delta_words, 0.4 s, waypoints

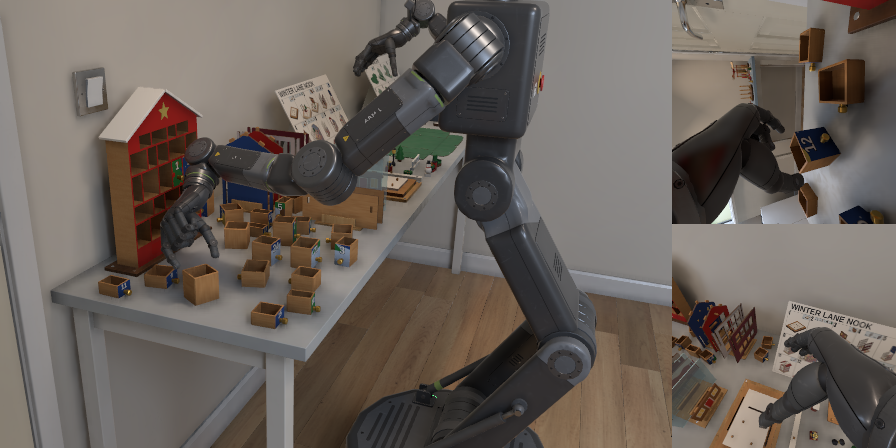R 123 250 1928, -17 86 -47, -94 0 35, 96, tips 15 -12 123, 21 106 124, 4 106 125, -13 107 122, -28 104 102. L -256 507 1140, 45 71 -54, 77 0 64, 45, tips 15 -6 124, 15 -88 126, 7 -43 74, -10 -40 66, -22 -39 60. Base. Camera 587, 1 35 94, 100 -3 0

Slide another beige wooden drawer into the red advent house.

R right 0 L right 1 down 18 tipaway 0 close 6t500496500i500505500m500500499r500500499l500500500 B500500500
